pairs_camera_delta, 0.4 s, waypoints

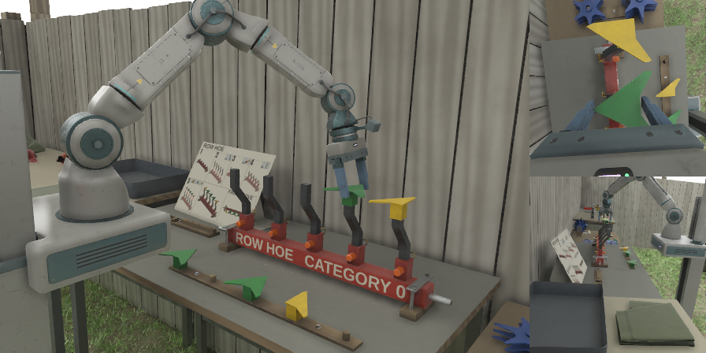R 221 31 1152, 20 98 7, -65 18 -74, 84. Base. Camera 552, 2 -98 -22

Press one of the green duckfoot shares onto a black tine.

position x=+0 y=+10 z=+2 grip=-10
